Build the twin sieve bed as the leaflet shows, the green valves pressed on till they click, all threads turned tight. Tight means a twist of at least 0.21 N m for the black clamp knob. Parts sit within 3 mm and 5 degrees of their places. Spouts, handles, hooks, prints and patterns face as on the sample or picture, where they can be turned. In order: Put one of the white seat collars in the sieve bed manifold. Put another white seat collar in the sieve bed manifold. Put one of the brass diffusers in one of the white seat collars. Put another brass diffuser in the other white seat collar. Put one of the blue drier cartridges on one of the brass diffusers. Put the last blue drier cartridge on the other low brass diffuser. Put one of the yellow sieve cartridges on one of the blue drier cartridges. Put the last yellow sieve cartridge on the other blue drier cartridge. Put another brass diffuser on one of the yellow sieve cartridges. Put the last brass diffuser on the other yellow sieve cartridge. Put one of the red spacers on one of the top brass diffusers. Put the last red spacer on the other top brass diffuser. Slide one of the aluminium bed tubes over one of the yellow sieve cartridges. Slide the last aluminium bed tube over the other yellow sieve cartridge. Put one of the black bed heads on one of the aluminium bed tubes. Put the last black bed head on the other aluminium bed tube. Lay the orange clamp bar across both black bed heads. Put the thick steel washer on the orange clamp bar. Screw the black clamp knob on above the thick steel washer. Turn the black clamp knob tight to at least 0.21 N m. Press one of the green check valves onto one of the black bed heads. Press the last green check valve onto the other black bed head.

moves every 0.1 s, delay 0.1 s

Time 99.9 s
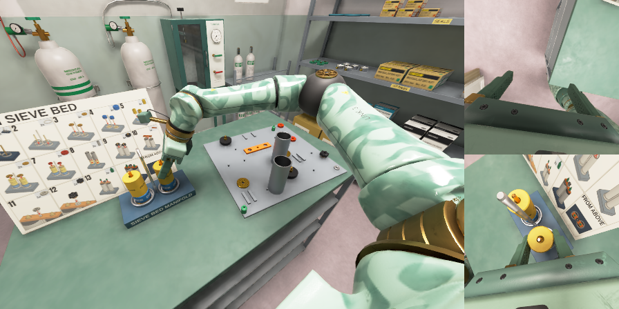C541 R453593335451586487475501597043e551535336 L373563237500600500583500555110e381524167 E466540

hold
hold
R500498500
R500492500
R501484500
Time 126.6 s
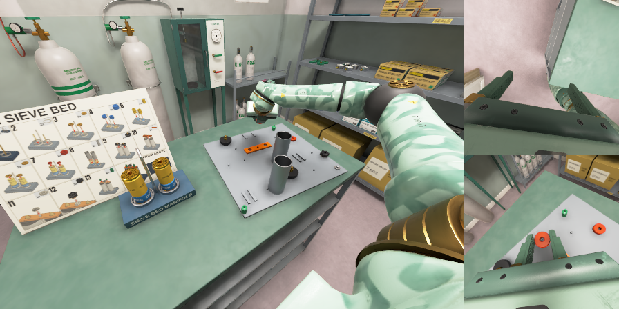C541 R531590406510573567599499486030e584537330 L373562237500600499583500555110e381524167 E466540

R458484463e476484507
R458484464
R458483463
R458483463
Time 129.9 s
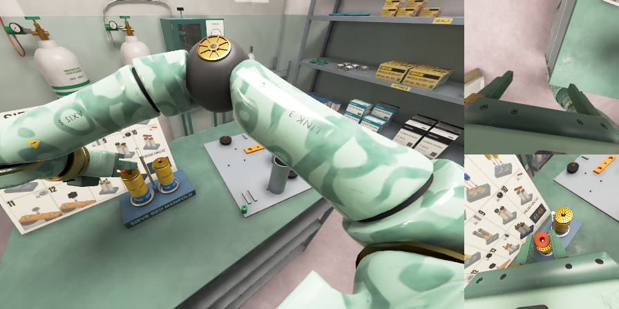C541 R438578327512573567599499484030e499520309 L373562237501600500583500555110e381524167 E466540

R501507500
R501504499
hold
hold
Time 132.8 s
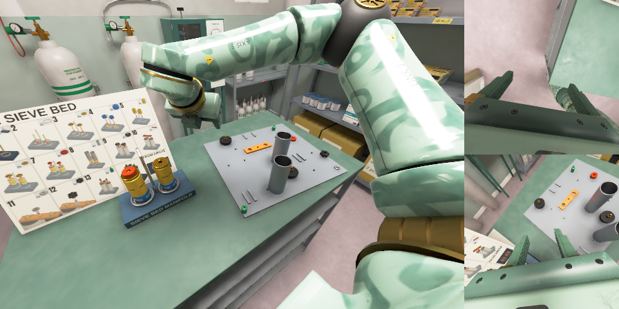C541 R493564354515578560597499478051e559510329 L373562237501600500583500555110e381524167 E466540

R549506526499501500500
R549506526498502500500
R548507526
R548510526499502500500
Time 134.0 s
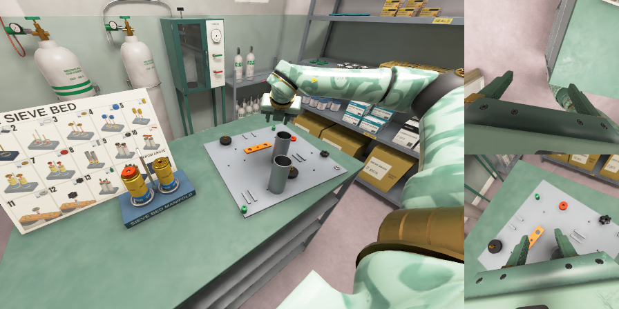C541 R550583387516582554596499473051e602534319 L373562237501600500583500555110e381524167 E466540

R535531528499501501500
R534531528499501500500e502507500
R533531528499501500500e498504502
R531528526
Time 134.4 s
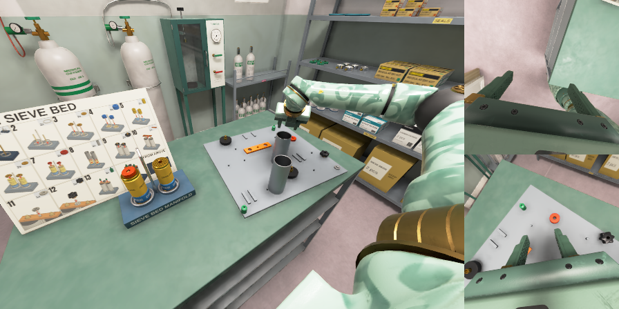C541 R565596399517584552596499471051e604538318 L373562237500600500583500555110e381524167 E466540

R526524522500501501500
R518517516
R510510510500501500500
R504504504
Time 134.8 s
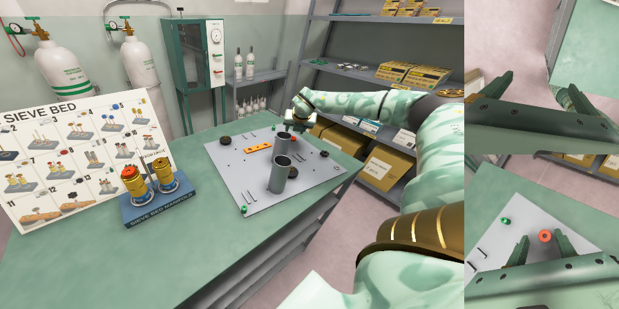C541 R575606407517584551595499470051e602540319 L373562237500600500583500555110e381524167 E466540

R501500501500500500500
hold
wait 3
R499500500
hold
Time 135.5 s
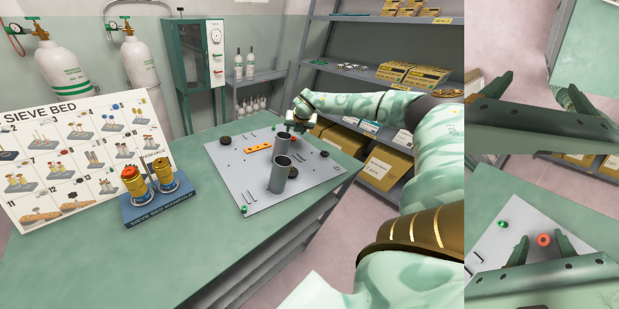C541 R576606408517584551595499470051e602540320 L373562237500600500583500555110e381524167 E466540

hold
hold
R500504499
R500509499
R500514500
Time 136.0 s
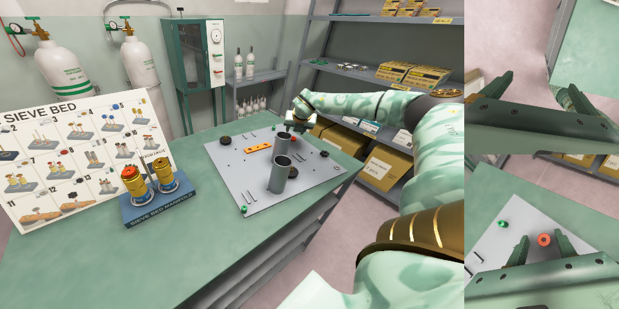C541 R576608407517584551595499470051e601540320 L373562237500600500583500555110e381524167 E466540

R500516500
R500514500
R501509500
R500504500
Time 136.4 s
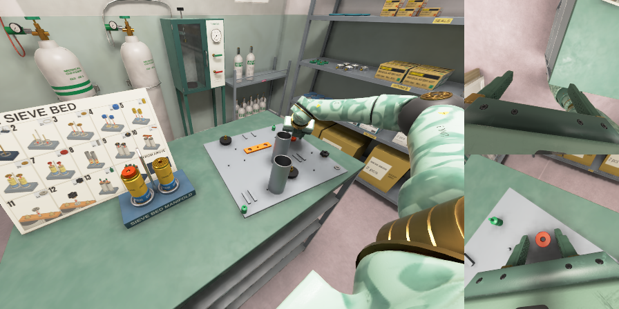C541 R576614408517584551595499470051e600542321 L373562237500600500583500555110e381524167 E466540

R500501499
hold
R501500499500500500460
R500499500500500500460
R500499500500500500460
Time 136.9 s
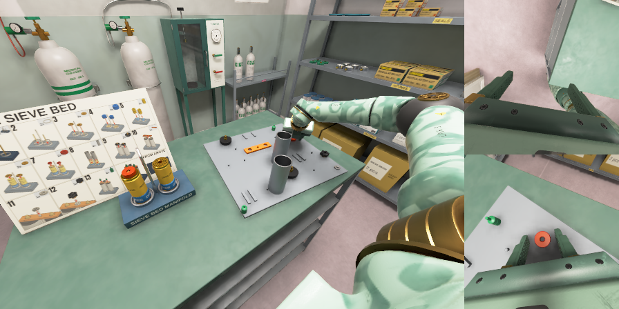C541 R576614408517584551595499470051e600542321 L373562237500600500583500555110e381524167 E466540

hold
hold
hold
R501500500500500500460
hold
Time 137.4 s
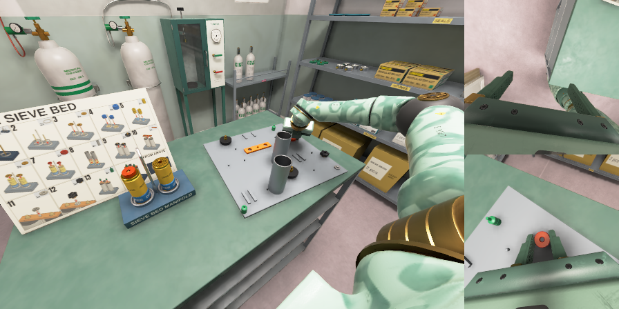C541 R576614408517584551595499470030e600542321 L373562237500600500583500555110e381524167 E466540

R500500499
hold
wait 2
R500493500
R499484499500501500500
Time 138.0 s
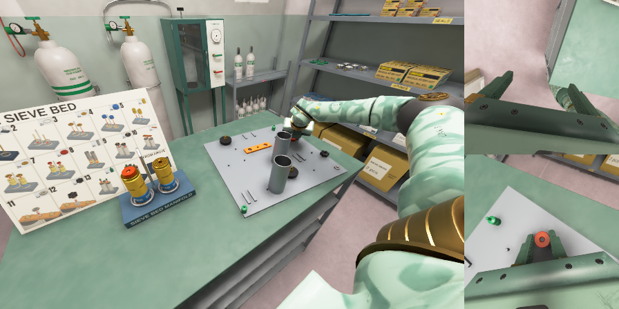C541 R576614407517584551595499470030e600542321 L373562237500600500583500555110e381524167 E466540

R493473497500502500500
R485468494500504500500
R472467490500505500500e492484505
R461470486500507500500e485483509
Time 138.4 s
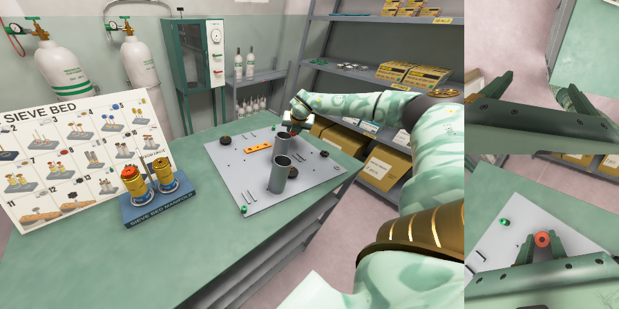C541 R571603406519584551594499466030e600538321 L373562237500600500583500555110e381523167 E466540

R455473482500508500500e480484511
R454477479500508500500e478485512
R453479477500508500500e474483511
R453482475499508500500e470483512
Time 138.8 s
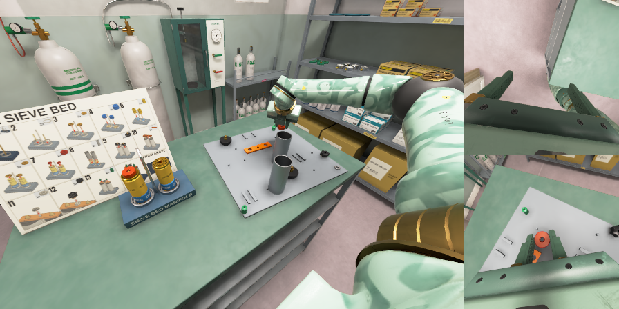C541 R553593399524584549590500456030e591531326 L373562237500600499583500555110e381524167 E466540

R453484474499507500500e468482511
R454486472499507500500
R454488470500508500500
R454491469500508500500
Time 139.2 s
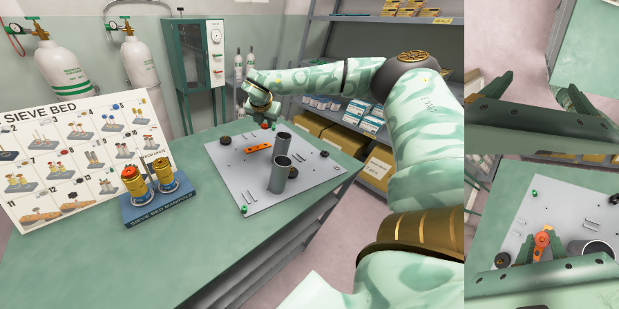C541 R531586387530584545584499445030e577524330 L373563237500600500583500555110e381524167 E466540

R454493469500507500500
R454494468499507500500
R454493468499508500500
R454493467500508500500
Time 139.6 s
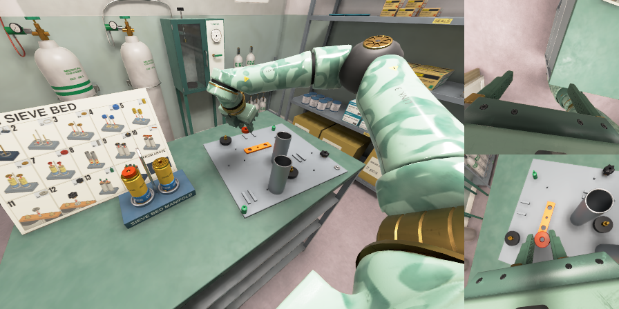C541 R514583376535584542578499437030e559520333 L373563237500600499583500555110e381524167 E466540

R455494468500507500500
R455494467500507500500
R455494468500507501500
R454494468500507501500
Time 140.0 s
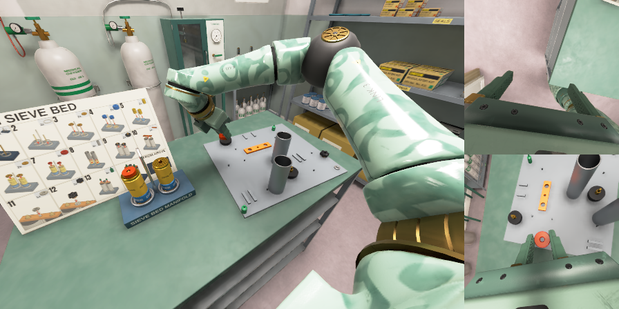C541 R494581363540583538571499429030e539518331 L373563237500600499583500555110e381524167 E466540

R454494468499507500500
R455494467500507500500
R455494467500507500500
R456494468500507501500
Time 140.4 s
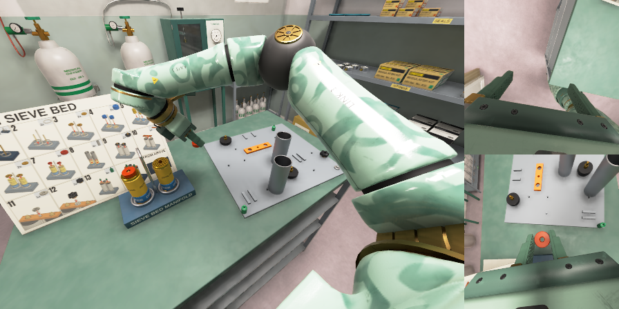C541 R475578350544583534563499422030e519518323 L373563237500600499583500555110e381524167 E466540

R459495471500507501500
R464496475500506501500
R475498482500504500500
R485499489500502500500
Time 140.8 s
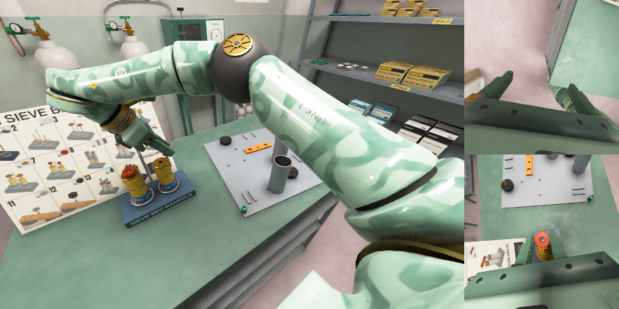C541 R458576339546584529555499416030e502520312 L373563237500600499583500555110e381524167 E466540

R494500495
hold
hold
hold
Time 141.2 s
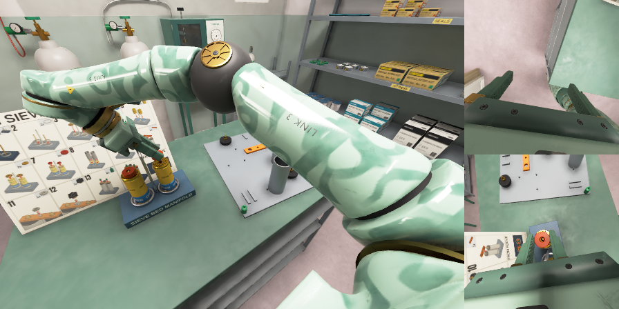C541 R455576337547584529554499416030e501520311 L373563237500600500583500555110e381524167 E466540

hold
hold
R501499500
hold
R501499500
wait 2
R501503500
R501507499
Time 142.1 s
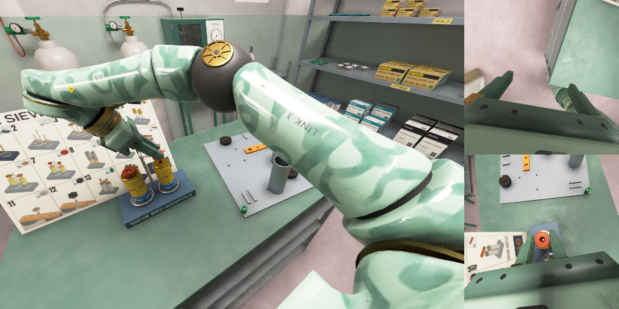C541 R456576337547584529554499416030e501520311 L373563237500600500583500555110e381524167 E466540

R501509499
R500509499
R500508499
R500507499
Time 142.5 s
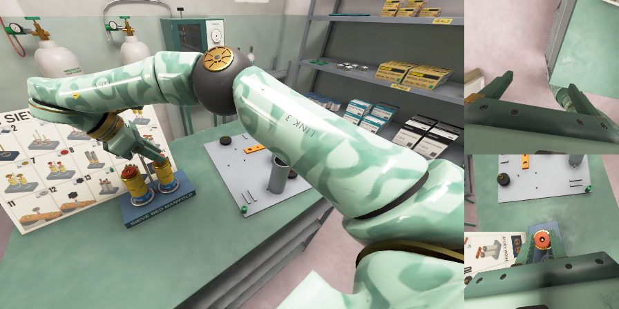C541 R456580337547584529554499416030e501523312 L373563237500600500583500555110e381524167 E466540

hold
R501501500
hold
hold
R501500500500501500512
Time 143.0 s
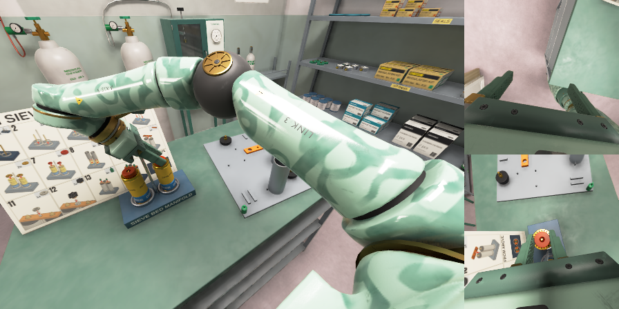C541 R456581337547584529554499416030e501523312 L373563237500600500583500555110e381524167 E466540

hold
R501500499500500500500
hold
R500496500
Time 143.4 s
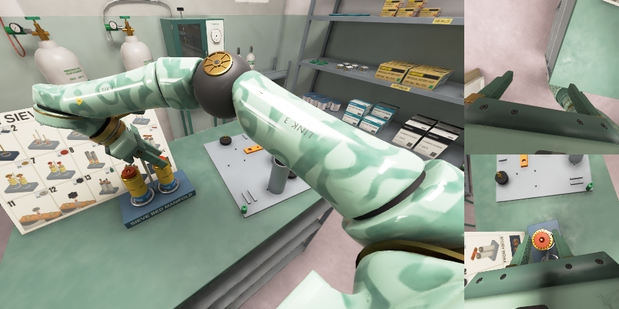C541 R456582337547584529554499416042e501523312 L373563237501600500583500555110e381524167 E466540

R501489500
R507486500500500500530
R517488500
R531493501
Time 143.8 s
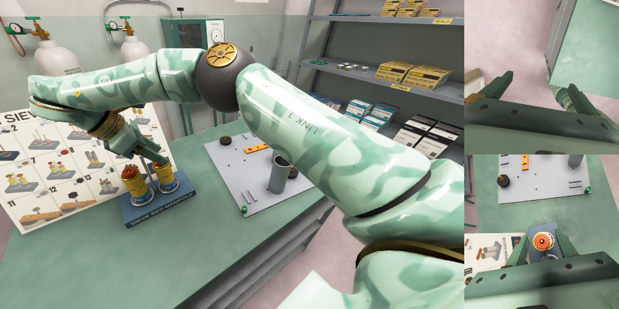C541 R459577337547584529554499416072e504520314 L373563237501600500583500555110e381524167 E466540

R544496502
R552498502
R556499501
R557500501
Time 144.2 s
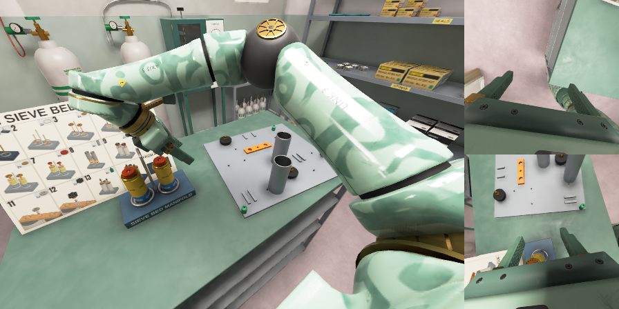C541 R479576337546584529554500416072e524515325 L373563237501600500583500555110e381524167 E466540

R557501501
R557501502499501500500
R556501502
R556502501
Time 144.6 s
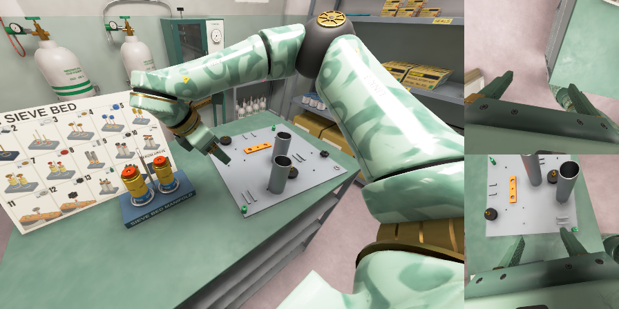C541 R502577337545584528554499416072e547513330 L373563237501600500583500555110e381524167 E466540

R556503501
R557503502500500500500
R557503502
R554503503
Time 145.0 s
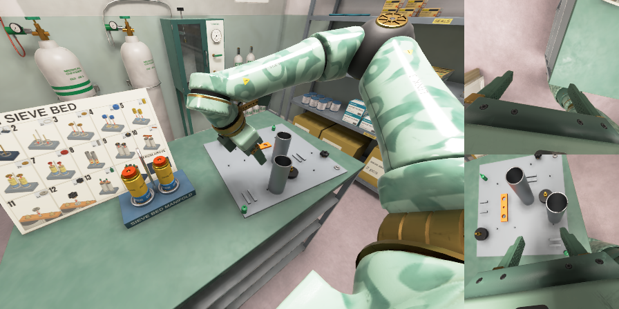C541 R525578337545585528554500416072e570515329 L373563237501600500583500555110e381524167 E466540

R548503502
R538503501
R526502501
R514501501
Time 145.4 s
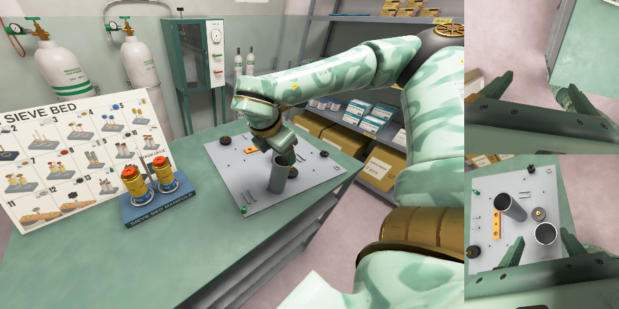C541 R541580338545585528554500416072e587518324 L373563237501600500583500555110e381524167 E466540

hold
R501499500
hold
hold
R501506499
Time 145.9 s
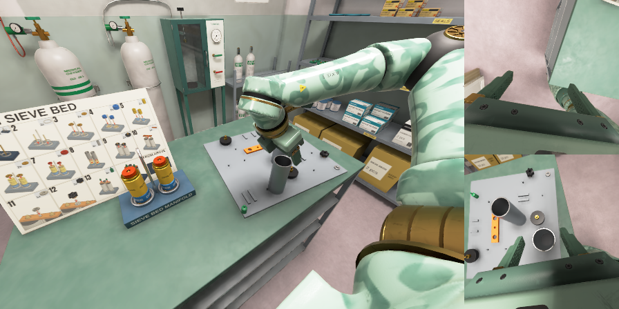C541 R542580338545585528554499416072e588518324 L373563237500600500583500555110e381524167 E466540

R500514499
R500524500
R500531500
R501532500
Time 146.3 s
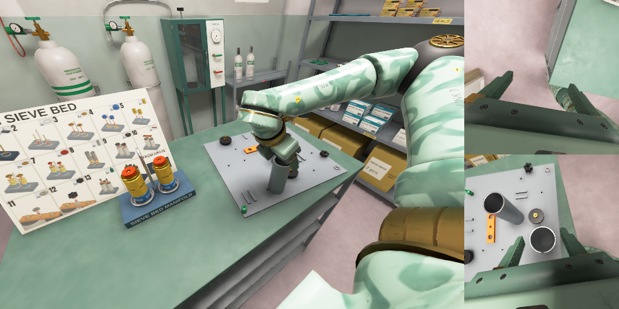C541 R542589338545585528554499416072e587522326 L373563237500600500583500555110e381524167 E466540

R501529499
R500521499
R500513499
R500506500
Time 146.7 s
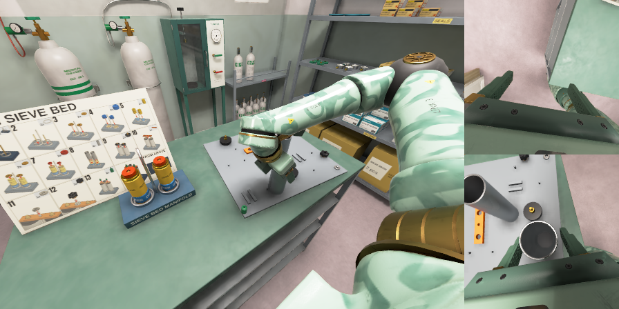C541 R542598337545585528554499416072e585527328 L373563237500600500583500555110e381524167 E466540

hold
hold
R500499499499500500460
R500499499499500500460
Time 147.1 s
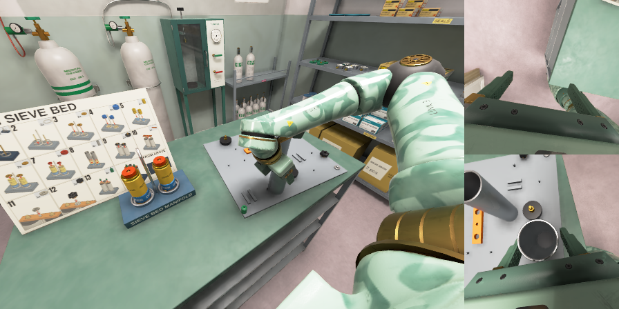C541 R542599337545585528554499416067e585528328 L373563237500600500583500555110e381524167 E466540

R500499500500500500460
R500500500500500500490
R500500500500500500490
R500500500500500500490
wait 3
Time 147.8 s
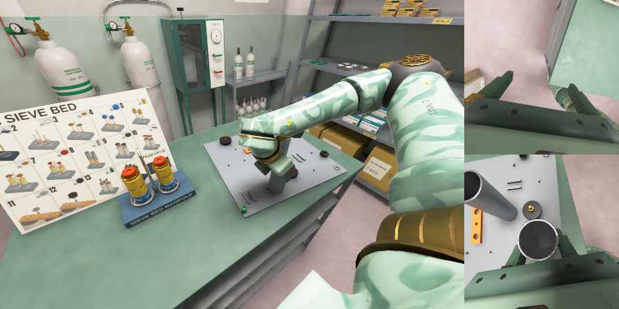C541 R542599337545585527554498416052e585528328 L373563237500600500583500555110e381524167 E466540

hold
R500492499
R498485499
R489479496501498501500
R477478493500496500500
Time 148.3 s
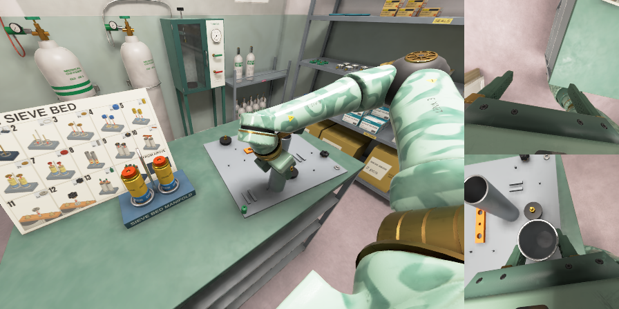C541 R540594337545585528554499416052e584525328 L373562237500600500583500555110e381524167 E466540

R463478489500493500500
R454479486500491500500
R450479484500490500500
R449479484500490500500
